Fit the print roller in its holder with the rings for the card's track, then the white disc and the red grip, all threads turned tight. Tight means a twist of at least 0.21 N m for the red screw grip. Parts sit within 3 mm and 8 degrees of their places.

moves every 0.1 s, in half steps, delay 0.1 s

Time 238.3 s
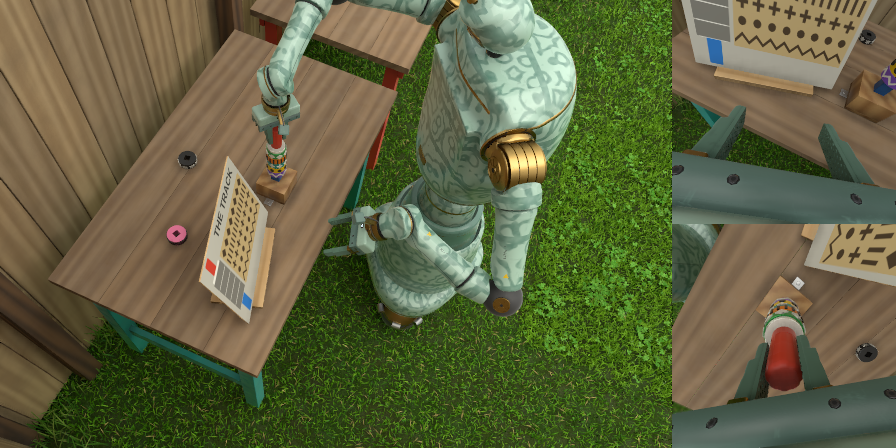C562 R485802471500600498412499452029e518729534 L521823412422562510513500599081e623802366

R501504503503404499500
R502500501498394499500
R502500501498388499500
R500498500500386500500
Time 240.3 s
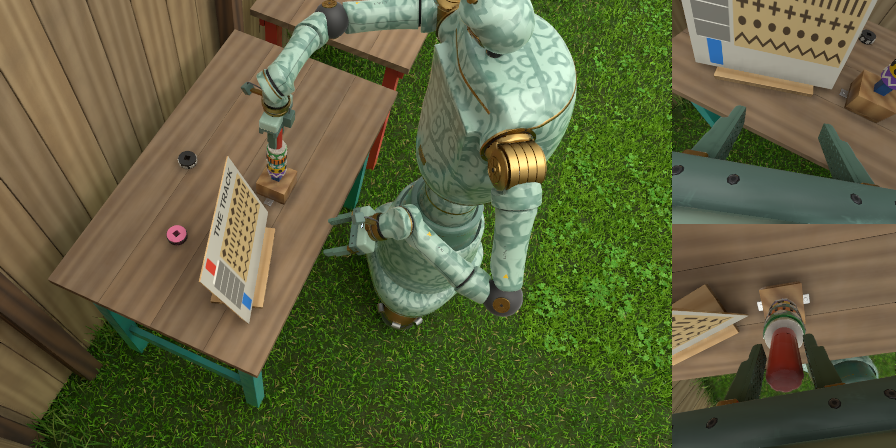C562 R485802472500600500515500599042e518759535 L521823412422562510513500599081e623802366

R500498500500386500500
R500498500500386500500
R501498498500388500500
R502500501500388500500
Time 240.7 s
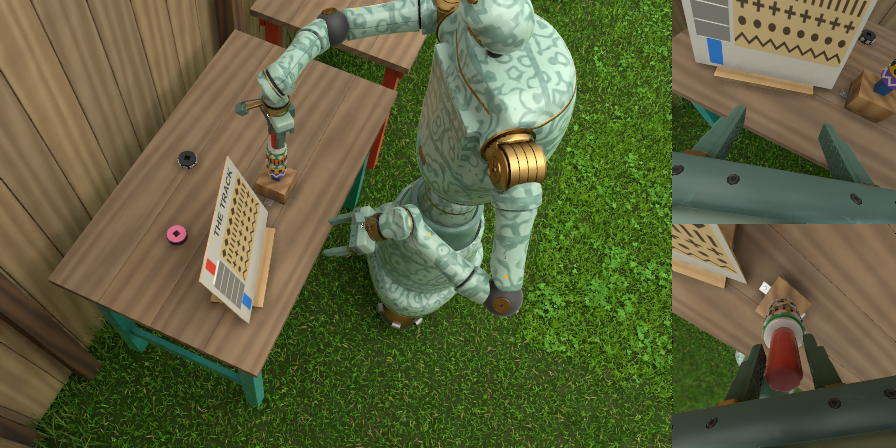C562 R485802472500600500438500579042e519764533 L521823412422562510513500599081e623802366

R502500501500386500500
R500498500500388500500
R501498498501398498500
R500500500500420500474
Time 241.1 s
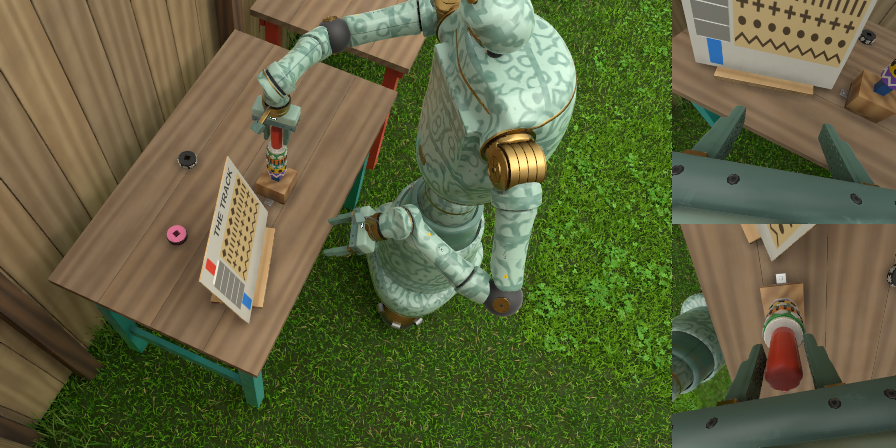C562 R485802472500600500401500512042e521768531 L521823412422562510513500599081e623802366

R502500501500482500500e504510495
R501500503500548500500
R500500500500590500500
R502500501500606500500
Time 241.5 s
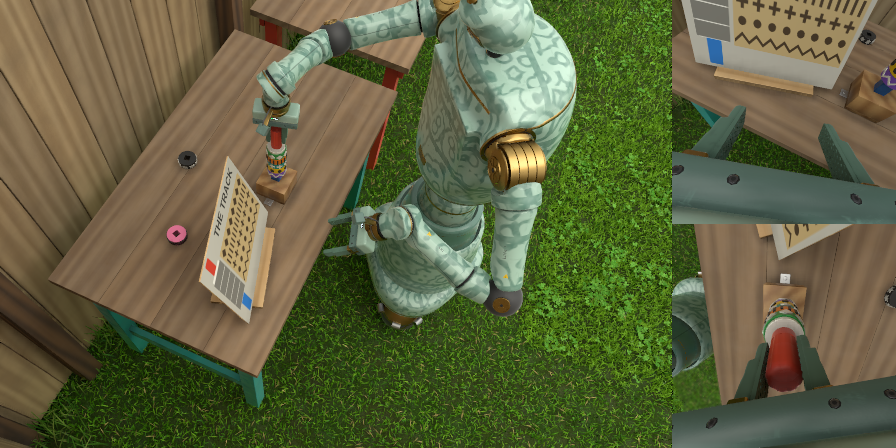C562 R485803472500600499402500520029e521769531 L521823412422562510513500599081e623802366

R502500501500612500500
R501500503500614500500
R502500501500614500500
R502500501500614500500
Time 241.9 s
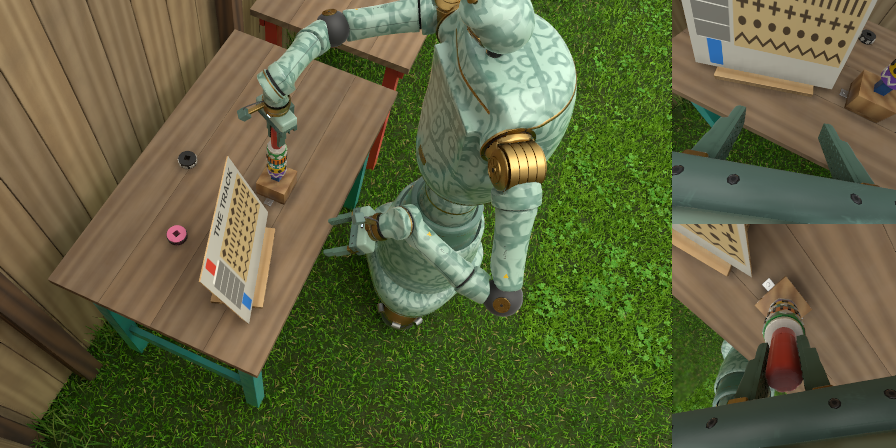C562 R485802472500600500455500590029e519762534 L521823412422562510513500599081e623802366

R500500500500614500500
R499500502500612500500e496482505
R502500501500612500500
R502500501500614500500
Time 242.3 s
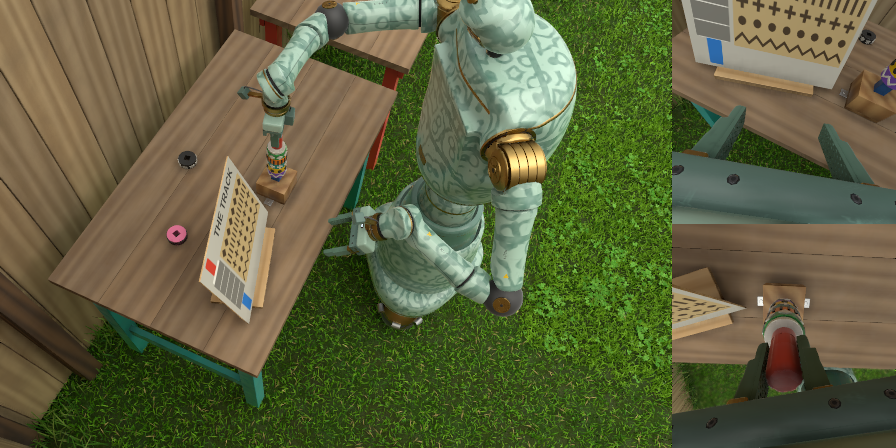C562 R485802472500600499534501594029e518757535 L521823412422562510513500599081e623802366

R502502501500614500500
R499502502500614500500
R499502502502612501500
R499502502502612501500
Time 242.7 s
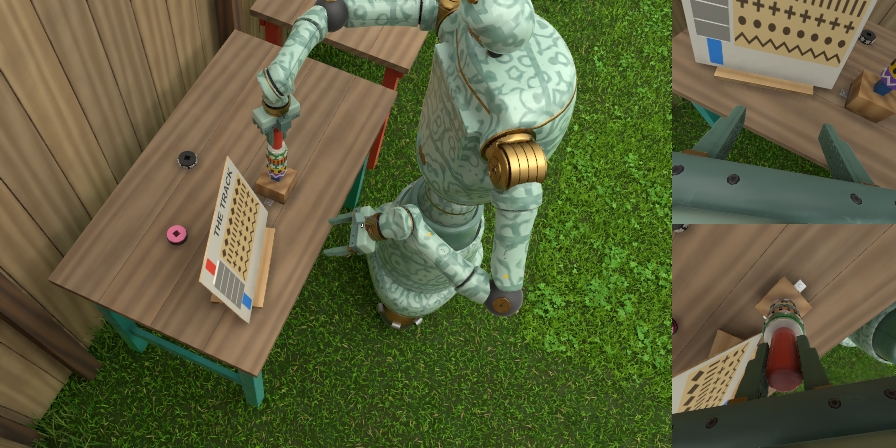C562 R485802472500600499592500539029e517752536 L521823412422562510513500599081e623802366

R501502503502614501500
R501502503502614501500
R499502502502612501500
R499502502502612501500
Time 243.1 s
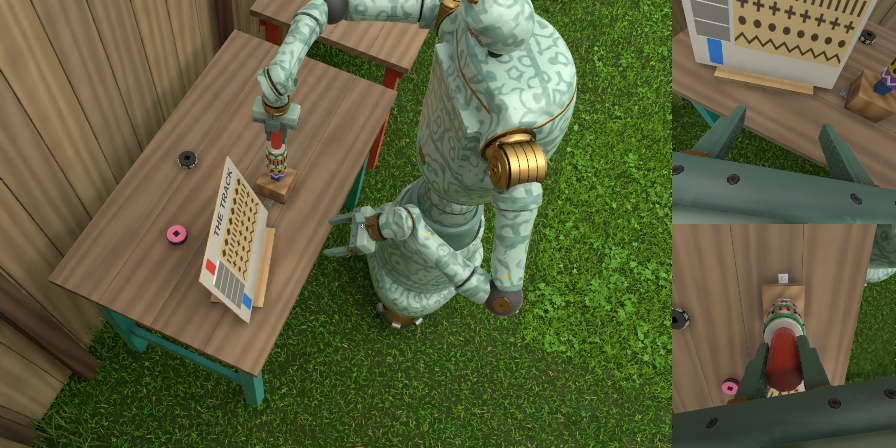C562 R485802472500600499592499460029e517746537 L521823412422562510513500599081e623802366

R499502502502614501500
R499502502504614501500
R499502502504614501500
R501502504504612501500
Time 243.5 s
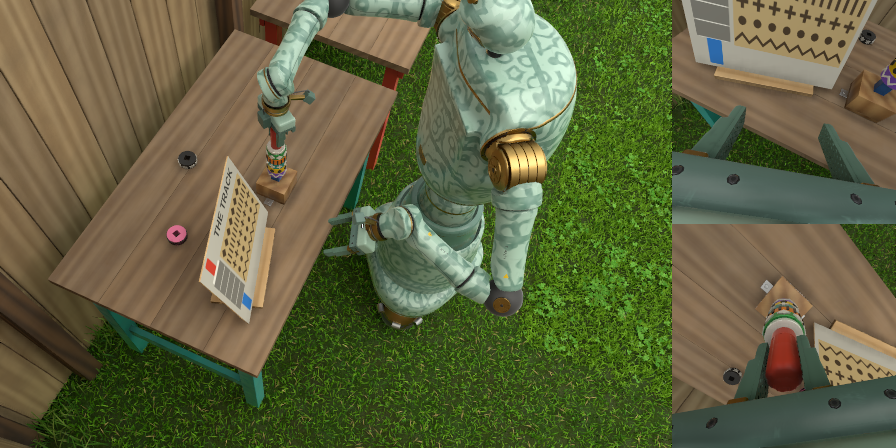C562 R485802471500600499543499410029e517742537 L521823412422562510513500599081e623802366

R501502504502612501500
R499502504503612499500
R499502504504614499500
R501504503504612499500
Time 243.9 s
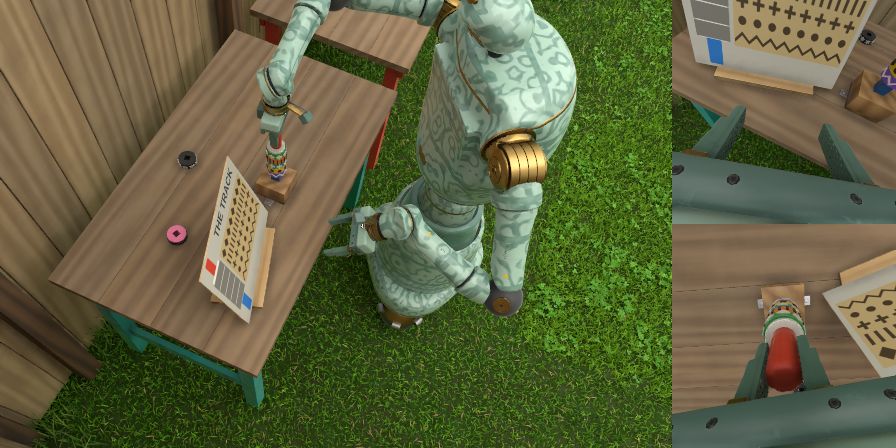C562 R485802471500600498465498406029e517736536 L521823412422562510513500599081e623802366

R501504504504602501500
R501504504504586501500
R501504504504552499500
hold
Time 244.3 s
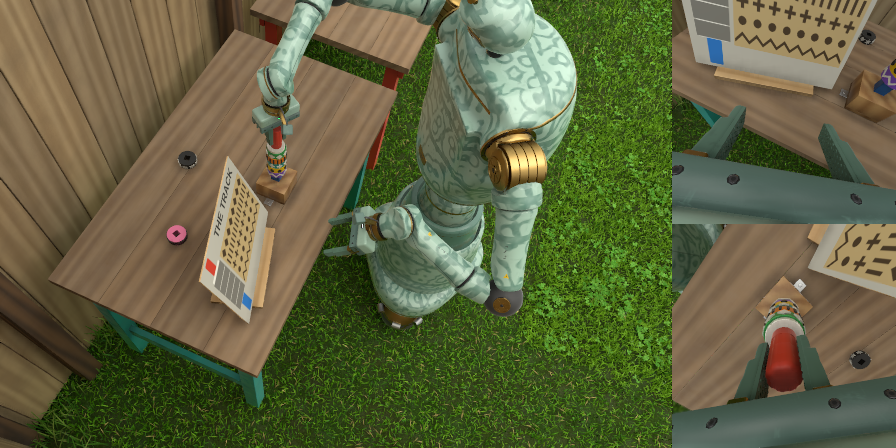C562 R485802471500600498413499452029e518730534 L521823412422562510513500599081e623802366

hold
hold
R500500500500500500500
hold
hold
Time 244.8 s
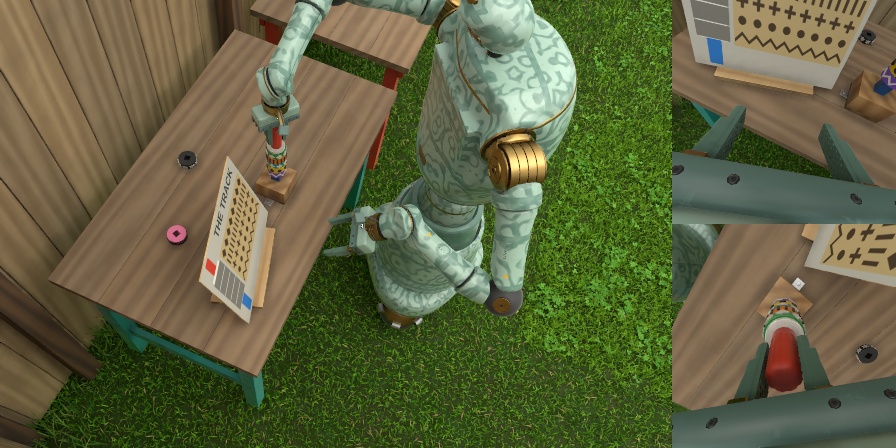C562 R485802471500600498412499453029e518730534 L521823412422562510513500599081e623802366

hold
R500500500500500500500
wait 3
R501502503504464501513
R503502503504428501500
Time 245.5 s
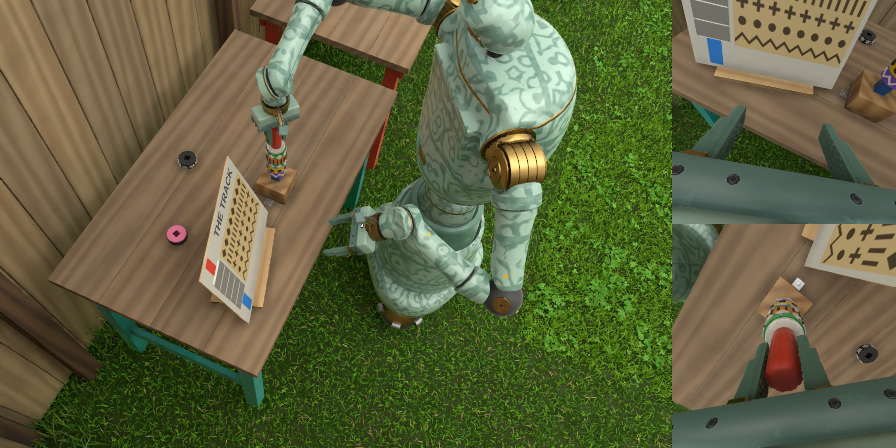C562 R485802471500600499416499446030e518731534 L521823412422562510513500599081e623802366

R503502503502404501500
R501500503500394500500
R502500501501388498500
R501500498499386497500
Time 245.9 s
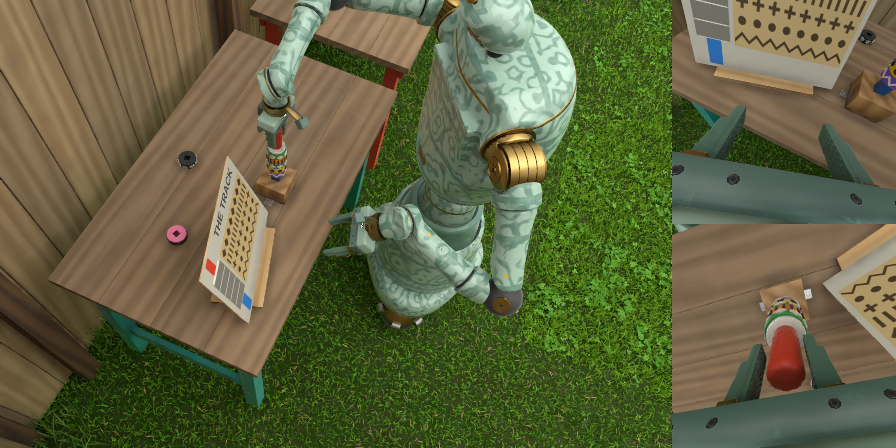C562 R485803472499600500465500406042e517735535 L521823412422562510513500599081e623802366

R501498498499386497500
R500500500500388500500
R500500500500388500500
R503500499500388500500
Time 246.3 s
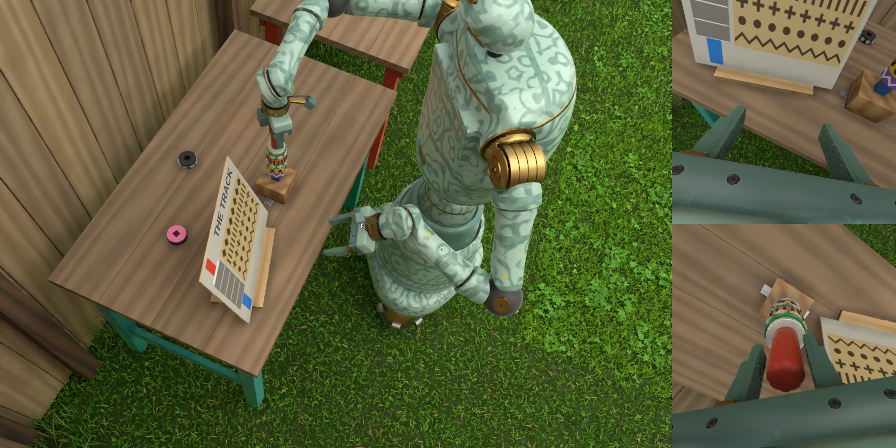C562 R485803472500600500544500410042e517741536 L521823412422562510513500599081e623802366

R500498500500386500500
R500498500500386500500
R502500501501388498500
R503500499501388498500
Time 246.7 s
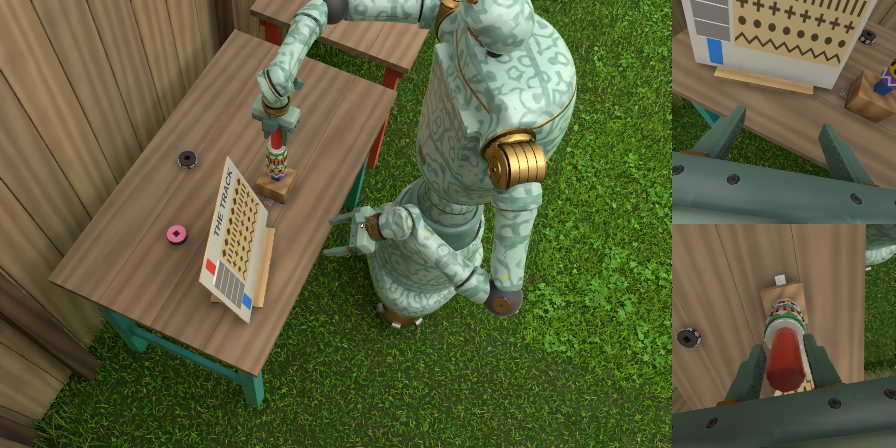C562 R485803472500600500598500480042e517749537 L521823412422562510513500599081e623802366

R501498498500386500500
R500500500498386499500
R502500501498388499500
R502500501500388500500
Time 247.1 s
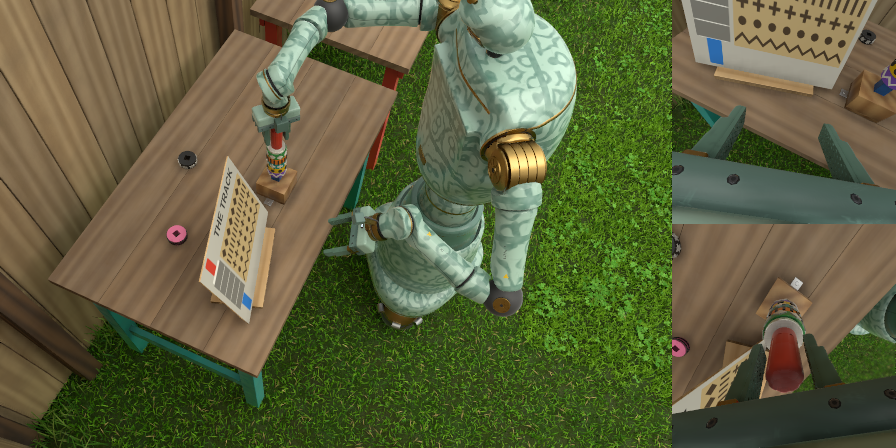C562 R485803472500600499587500549042e517753536 L521823412422562510513500599081e623802366

R501498498500386500500
R501498498500386500500
R500498500500388500500
R502500501500388500500
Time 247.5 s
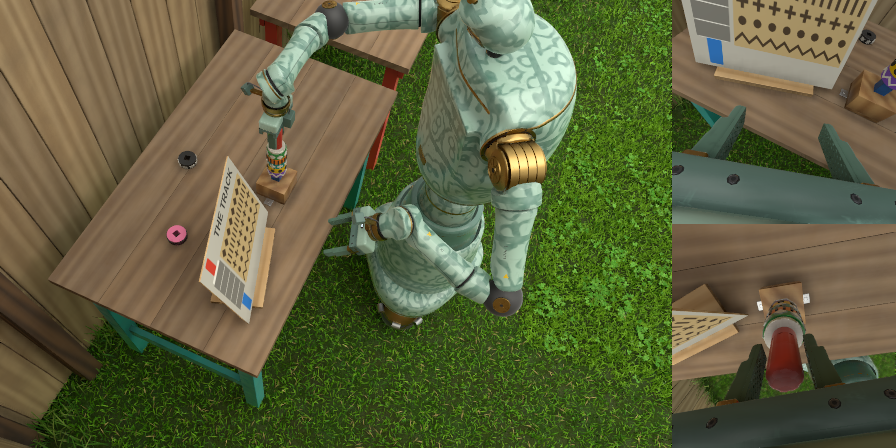C562 R485803472500600500515500599042e518759535 L521823412422562510513500599081e623802366

R500498500500386500500
R501500498500386500500
R500500500500388500500
R502498501500388500500
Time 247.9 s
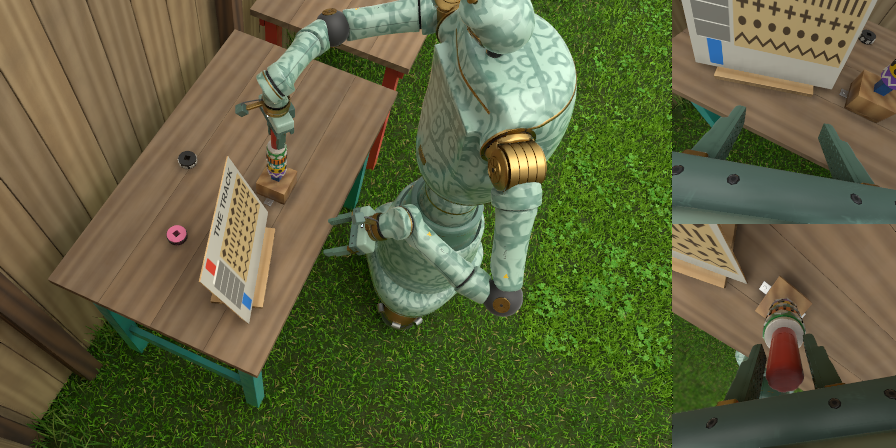C562 R485803472500600500438500579042e519764533 L521823412422562510513500599081e623802366

R502498501500386500500
R501498498500388500500
R500500500500398500500
R500500500500420500474
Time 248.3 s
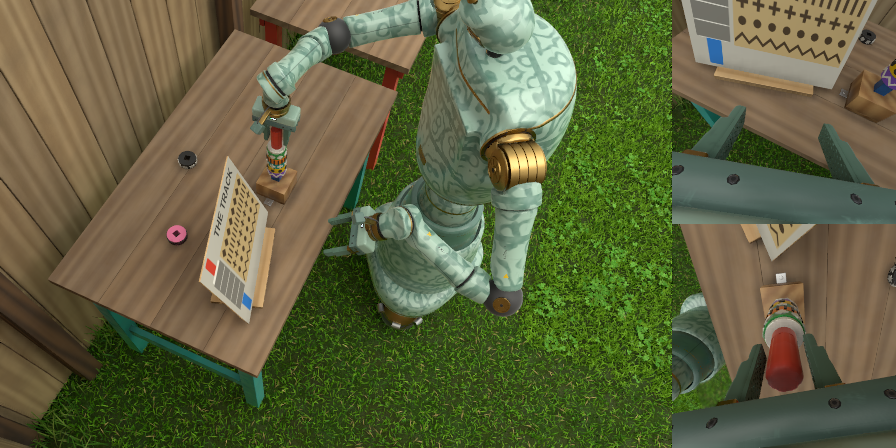C562 R485803472500600500402500520042e520767532 L521823412422562510513500599081e623802366

R502500501500482500500
R502498501500548500500e497494501
R499500502500590500500
R502500501500606500500
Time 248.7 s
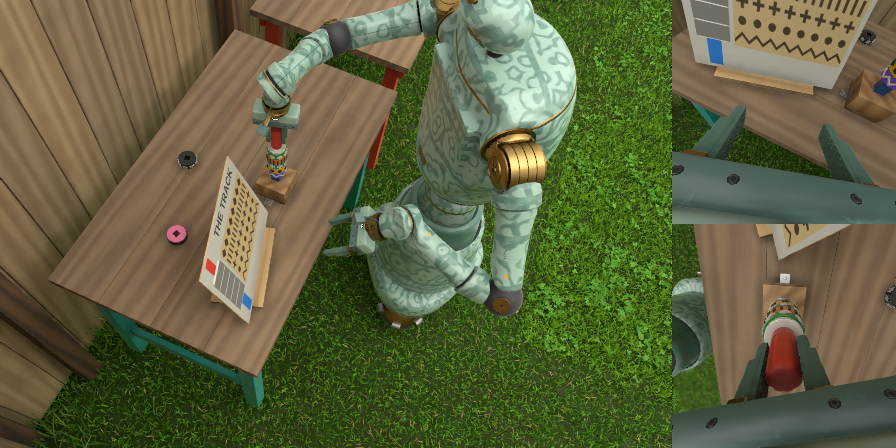C562 R485803472500600500402500520029e521769531 L521823412422562510513500599081e623802366

R502500501500612500500
R502500501500614500500
R500500500500614500500
R500500500500614500500
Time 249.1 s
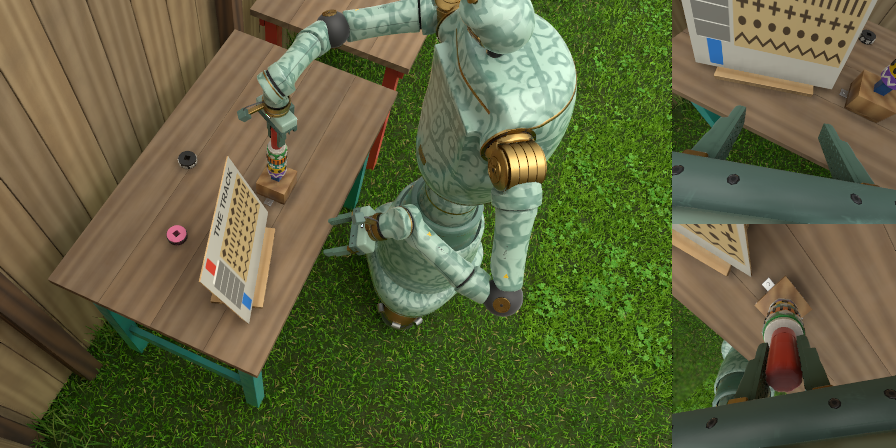C562 R485803472500600500447500585029e519764533 L521823412422562510513500599081e623802366

R501500503500614500500
R501500503500614500500
R502500501500612500500
R500500500502612501500e497482501
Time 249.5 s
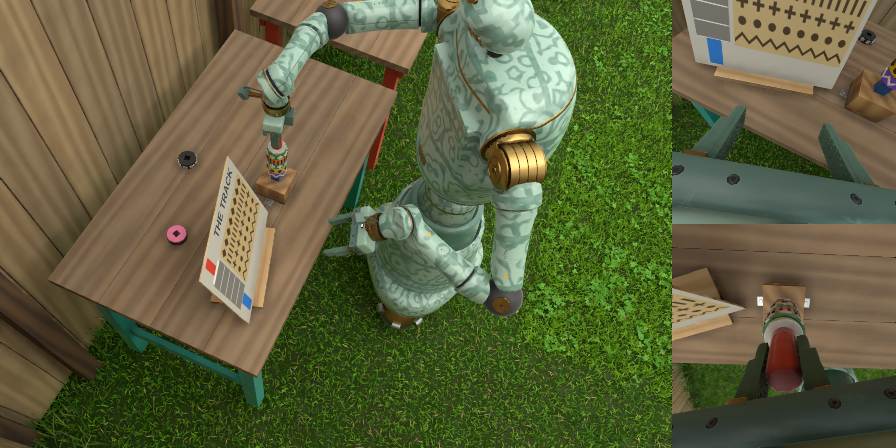C562 R485803472500600499535501594029e518757536 L521823412422562510513500599081e623802366

R500502500502612501500
R501502503502614501500
R501502503502614501500
R499502502502614501500
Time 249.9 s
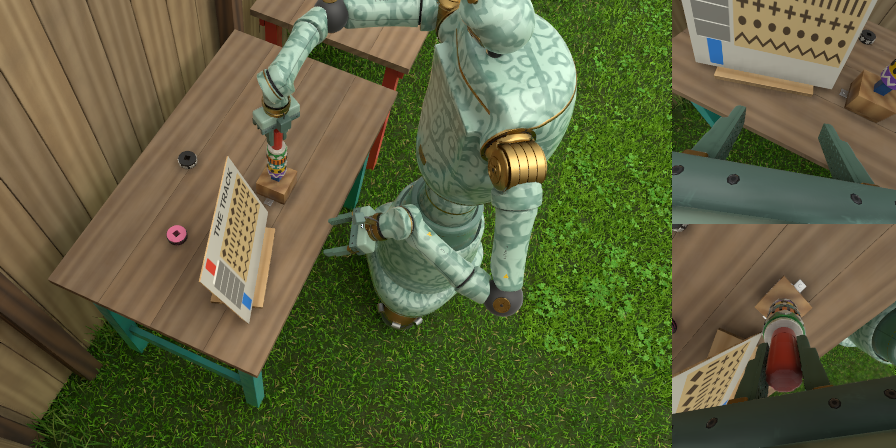C562 R485803472500600499592500539029e517752536 L521823412422562510513500599081e623802366

R499502502502612501500
R501502503502612501500
R501502503502614501500
R501502503502614501500
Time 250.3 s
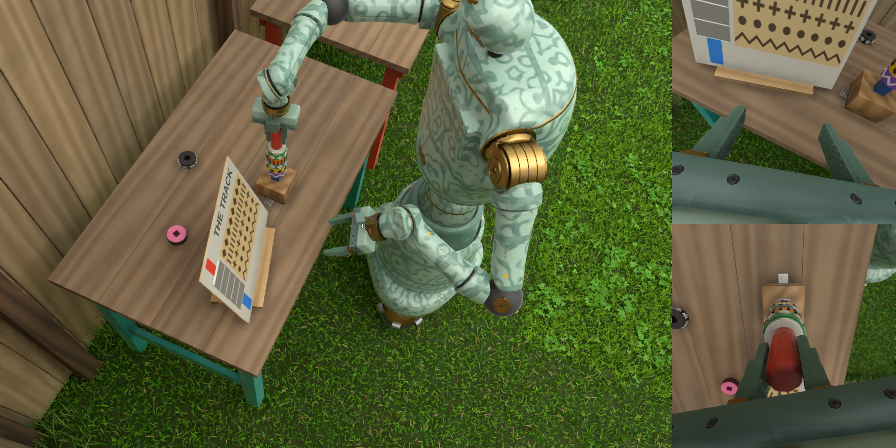C562 R485803472500600499592500460029e517747537 L521823412422562510513500599081e623802366

R499502502504612501500
R499502502504612499500
R499502504503614499500
R501502504502614501500
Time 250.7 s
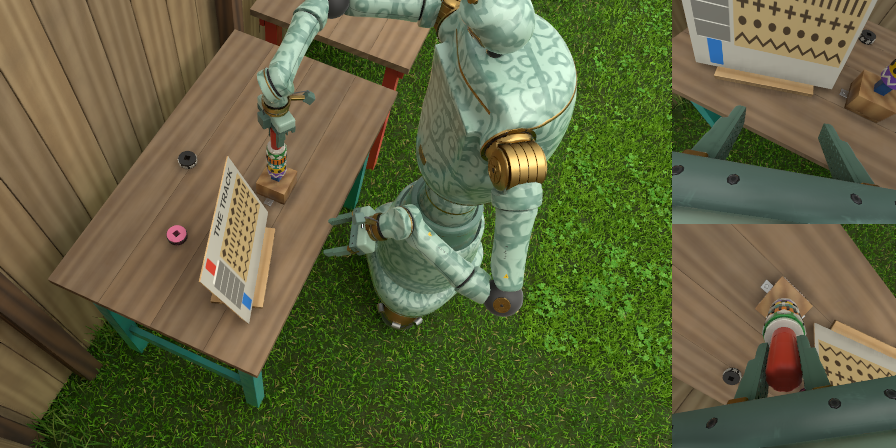C562 R485803471500600499544499410029e517742537 L521823412422562510513500599081e623802366

R501502504504614501500
R501502503504612499500
R501504503504612499500
R501504504504612499500
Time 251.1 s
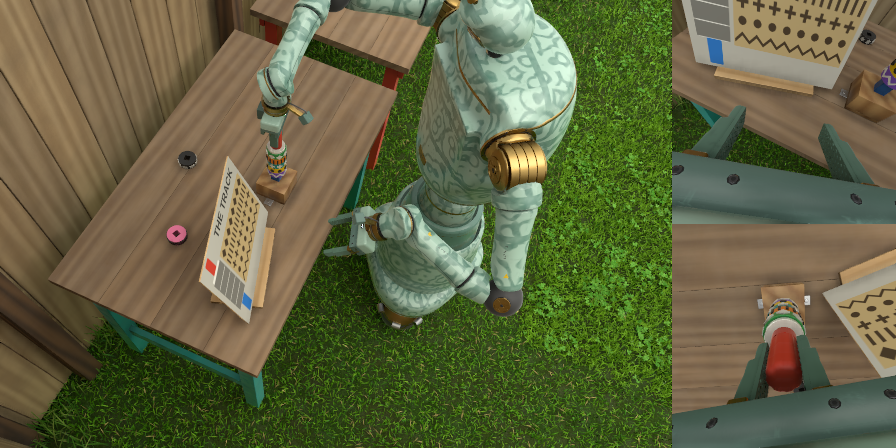C562 R485803471500600498455499411029e517735535 L521823412422562510513500599081e623802366

R501504504504602499500
R501504504504586499500
R501504504504552501500
hold
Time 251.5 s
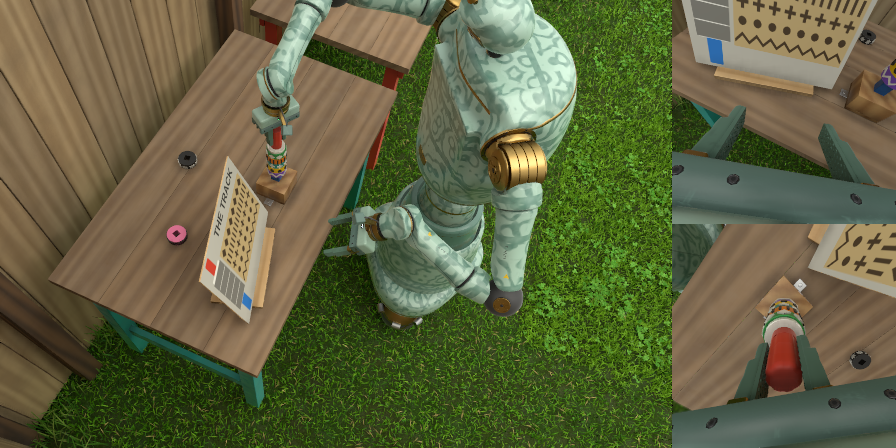C562 R485803471500600498413499451029e518731534 L521823412422562510513500599081e623802366

hold
hold
R500500500500500500500
hold
hold
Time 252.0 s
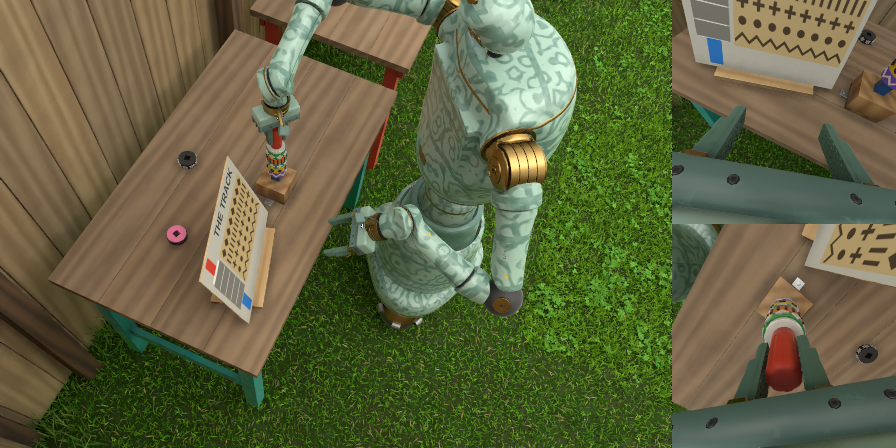C562 R485803471500600498412499453029e518731534 L521823412422562510513500599081e623802366

hold
R500500500500500500500
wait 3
R501502503504464501513
R503502503504430501500
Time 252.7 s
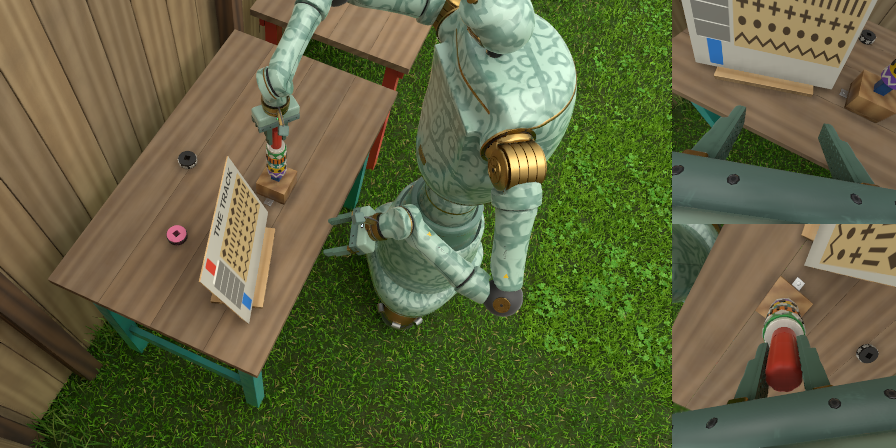C562 R485803471500600498412499453029e518731534 L521823412422562510513500599081e623802366

R502502501500406500500
R500500500499396497500
R500500500501390498500
R502500501500390500500
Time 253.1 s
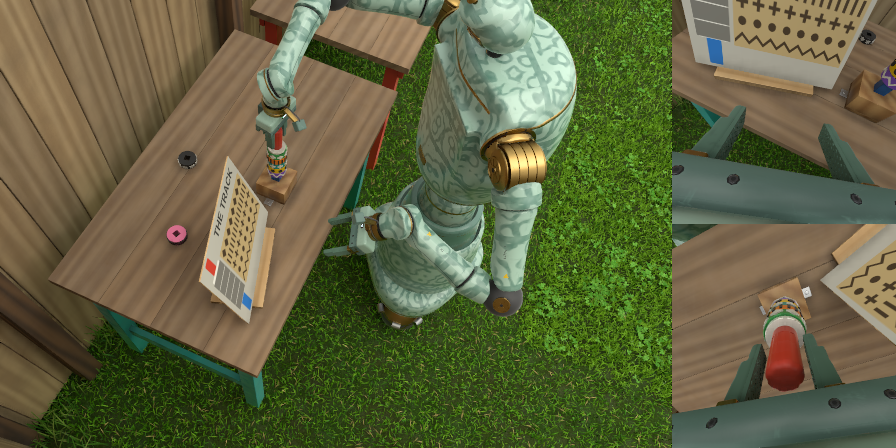C562 R485803472500600500463500407042e517737535 L521823412422562510513500599081e623802366

R502498501500390500500
R500498500500388500500
R501500498500388500500
R501500498499390497500
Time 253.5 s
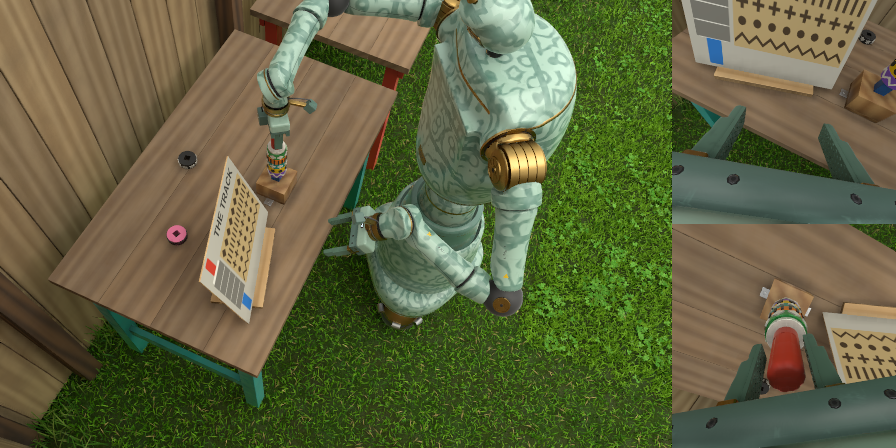C562 R485803472500600500541500409042e517743536 L521823412422562510513500599081e623802366

R503498499501390498500
R502498501500390500500
R502500501500388500500
R500500500500388500500
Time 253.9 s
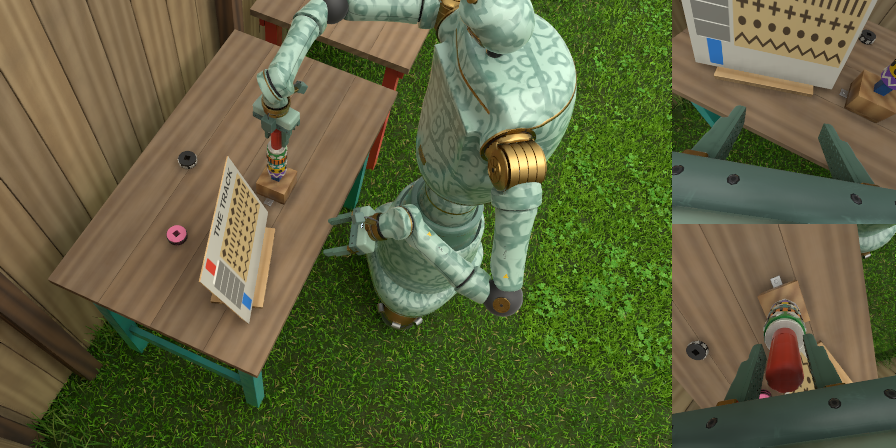C562 R485803472500600500594500465042e517749537 L521823412422562510513500599081e623802366

R501500498500390500500
R501500498500392500500
R503500499500400500500
R500498500500420500474
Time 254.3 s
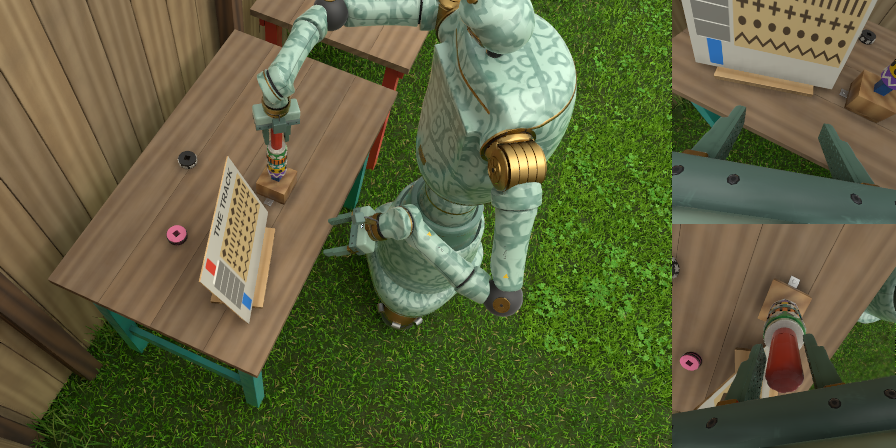C562 R485803472500600500594500534042e517753536 L521823412422562510513500599081e623802366

R500500500500476500500
R500500500500532500500
R501500503500568500500
R501500503500582500500
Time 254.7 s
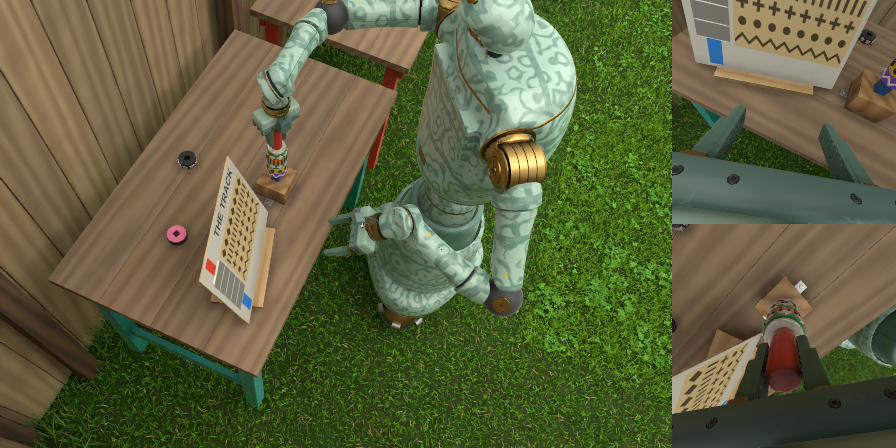C562 R485803472500600500588500548029e517753536 L521823412422562510513500599081e623802366

R501500503500586500500
R502500501500586500500
R500500500502578501500
R500500500502570501500
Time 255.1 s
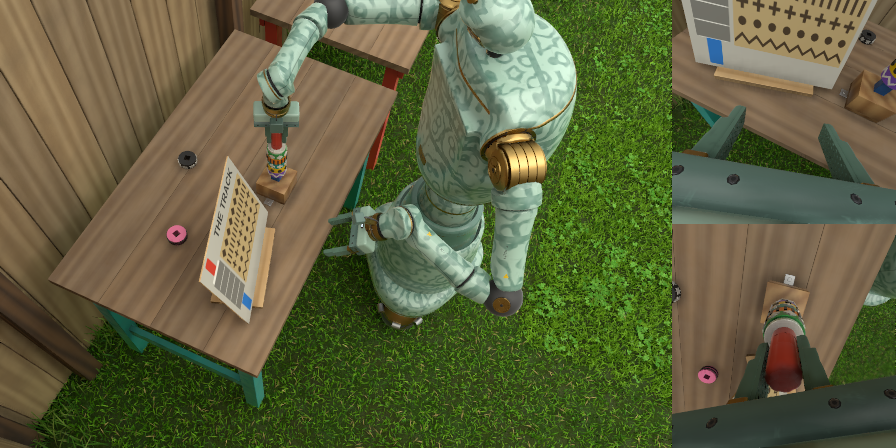C562 R485803472500600499599500489029e517749537 L521823412422562510513500599081e623802366

R499500502500560500500
R501500503500556500500
R501500503502554501500
R500500500502552501500
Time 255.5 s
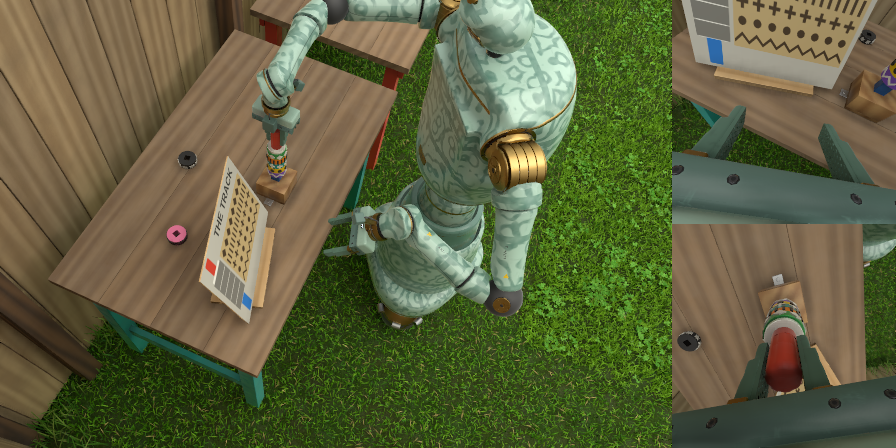C562 R485803472500600499586499448029e517746537 L521823412422562510513500599081e623802366

R499500502502552501500
R499500502502552501500
R501500503502554501500
R501500503502554501500
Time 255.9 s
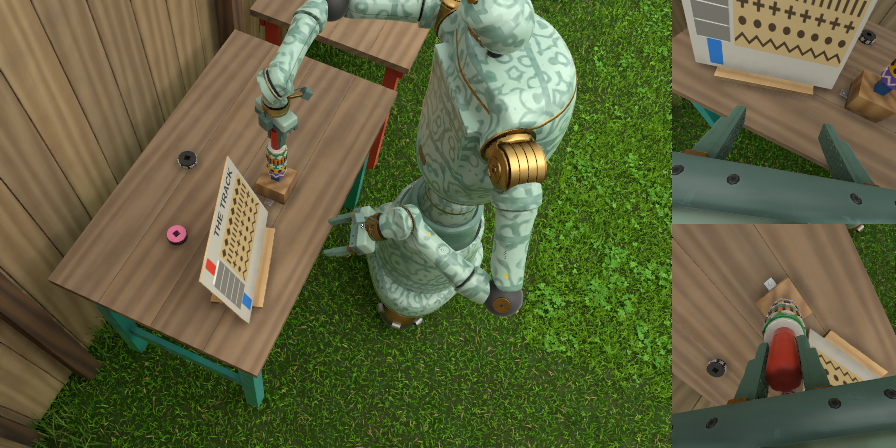C562 R485803472500600499560499420029e517744537 L521823412422562510513500599081e623802366

R501500503502552501500
R499500502502552501500
R499500502502552501500
R499500502504554501500
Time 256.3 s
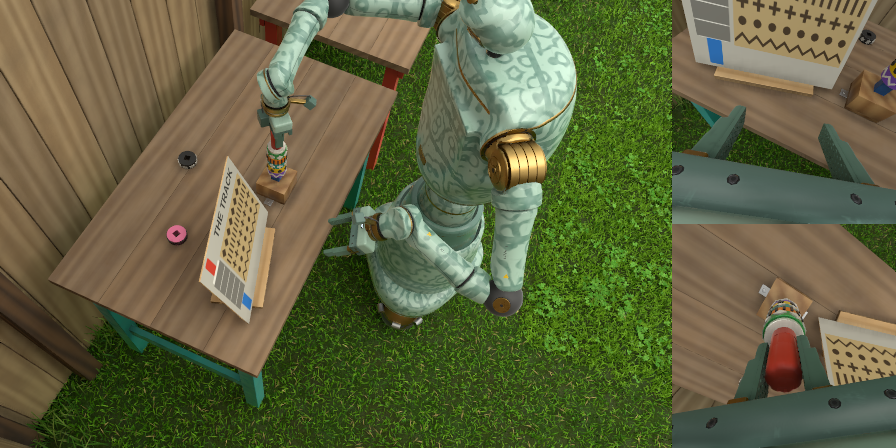C562 R485803471500600499526499403029e517741536 L521823412422562510513500599081e623802366

R501500503504554501500
R501500504504552501500
R501500504502552501500
R499500504504554501500
